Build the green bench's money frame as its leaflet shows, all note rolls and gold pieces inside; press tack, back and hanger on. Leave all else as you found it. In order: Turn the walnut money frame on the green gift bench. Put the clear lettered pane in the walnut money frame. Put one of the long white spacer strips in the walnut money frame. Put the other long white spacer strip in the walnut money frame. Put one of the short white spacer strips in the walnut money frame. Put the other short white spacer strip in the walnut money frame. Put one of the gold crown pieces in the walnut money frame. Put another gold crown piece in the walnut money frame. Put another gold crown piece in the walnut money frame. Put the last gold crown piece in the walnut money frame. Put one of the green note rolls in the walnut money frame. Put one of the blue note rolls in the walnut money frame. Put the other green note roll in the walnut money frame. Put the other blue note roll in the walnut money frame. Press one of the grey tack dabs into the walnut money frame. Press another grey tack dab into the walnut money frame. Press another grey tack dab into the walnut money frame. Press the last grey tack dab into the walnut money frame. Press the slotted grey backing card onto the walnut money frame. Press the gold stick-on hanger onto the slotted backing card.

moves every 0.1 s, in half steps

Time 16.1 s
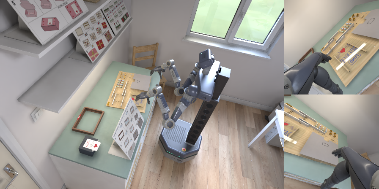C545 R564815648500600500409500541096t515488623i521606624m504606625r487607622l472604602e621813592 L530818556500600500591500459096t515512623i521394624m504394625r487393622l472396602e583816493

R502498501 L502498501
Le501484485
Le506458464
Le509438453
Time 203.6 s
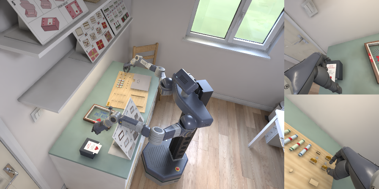C545 R483836685492600501402492516005t515533624i516561626m506544574r490540566l479539559e570787631 L445801458496599513599502517064t515507625i515399625m506456574r491460566l479460560e544750418

hold
hold
hold
hold
R502506496
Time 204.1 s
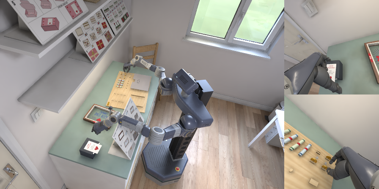C545 R482836685492600501402492515005t515533624i516561626m506544574r490540566l479539559e570787631 L445801458496599513599502517064t515507625i515399625m506456574r491460566l479460560e544750419

R500516496500498500500
R499522497
R499522497500498500500
R501520498
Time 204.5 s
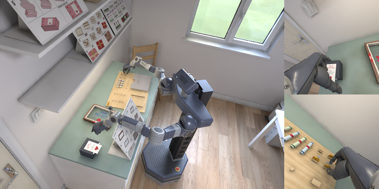C545 R482841685492600501401492514005t515533624i516561626m506544574r490540566l479539559e568790630 L445801458496599513599502517064t515507625i515399625m506456574r491460566l479460560e544750419

R501516498
hold
R503500499
Rt500504500i500495500
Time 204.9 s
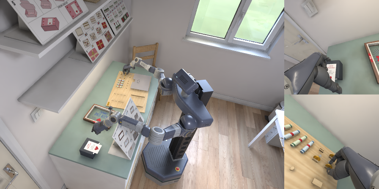C545 R482843685492600501401492514005t515533624i516561626m506544574r490540566l479539559e568791630 L445801458496599513599502517064t515507625i515399625m506456574r491460566l479460560e544750419

Rt500505500
Rt500505500i500494500
Rt500505500i501494500
Rt500504500i501494500
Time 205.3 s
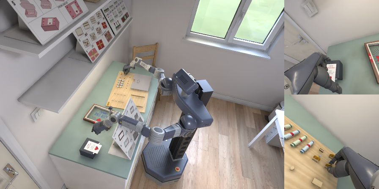C545 R482843685492600501401492514000t515539625i516555626m506544574r490540566l479539559e568791630 L445801458496599513599502517064t515507625i515399625m506456574r491460566l479460560e544750419

Rt500505500
Rt501502499i501495498
Rt501507497i501493497m500500498r500500498l500501499
Rt502512495i502489496m500500497r500500497l501500497
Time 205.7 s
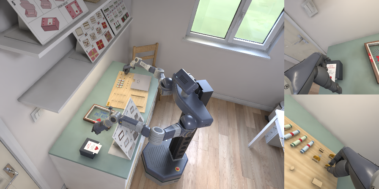C545 R482843685492600501401492514000t515538625i517551625m506544573r490540565l479539558e568791630 L445801458496599513599502517064t515507625i515399625m506456574r491460566l479460560e544750419

Rt501514495m500500497l501501497
Ri501492497m500500497r500500497
Rt501513496m500500497r500500497l501500498
Rm500500497l500500498
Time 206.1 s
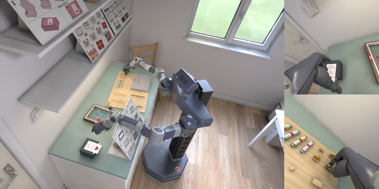C545 R482843685492600501401492514000t515538625i517550625m506544569r490540561l479539555e568791630 L445801458496599513599502517064t515507625i515399625m506456574r491460566l479460560e544750418

Rm500500497r500500497l500500498
hold
R503496499m500500497r500501497l500501498
R503488499
R504476497t501513495m500500497l500501498
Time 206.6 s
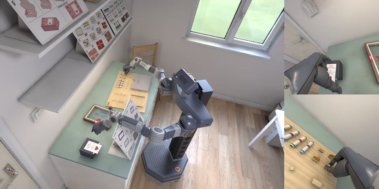C545 R482842685492600501401492514000t515538625i517550625m506544565r491541558l479540552e568791630 L445801458496599513599502517064t515507625i515399625m506456574r491460566l479460560e544750418

R503460495m500501498r499501498
R501452489e506474505
R495462464e522478506
R488476437500502496500i501493497m500500499r500502499l500501499e531484504
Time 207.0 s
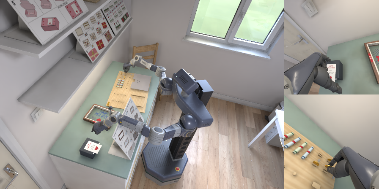C545 R481834679493600501401493514000t514538624i517550625m506545563r490541556l478541551e571786631 L445801458496599513599502517064t515507625i515399625m506456574r491460566l479460560e544749418

R484486413499502493500e531480504
R482490398497502492500
R482494392497504492500
R481492391499504493500e501470503
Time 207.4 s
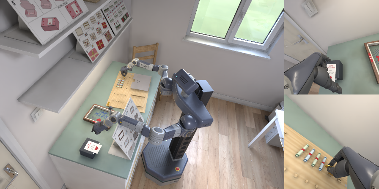C545 R477832658499600500401499517000t514538624i517550625m506545563r490543556l478542550e577782632 L445801458496599513599502517064t515507625i515399625m506456574r491460566l479460560e544750419

R480494393497504492500t503514496i501494498e493464501
R480494393497504492500e485464499
R480492393497504492500e474468499
R481492394497504492500e466470497
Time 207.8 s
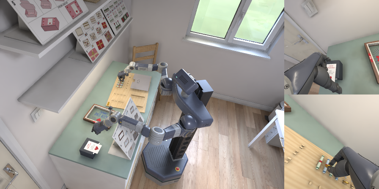C545 R472831634505600499402505519000t515539625i517551625m506545563r490543556l478542550e575774632 L445801458496599513599502517064t515507625i515399625m506456574r491460566l479460560e544750419

R480492393497504492500e456468495
R480494393497504492500e451470492
R480494393497504492500e443472489
R481496394497504492500e434478485
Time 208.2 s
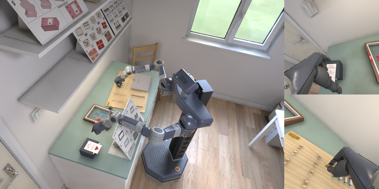C545 R467831611511599497403512522000t515539625i517551625m506545563r490543556l478542550e564767630 L445801458496599513599502517064t515507625i515399625m506456574r491460566l479460560e544750419

R481496394499504493500e430482480
R481496394499504493500e428482475
R481498394497504492500e425488471
R480498393497504492500e421492465
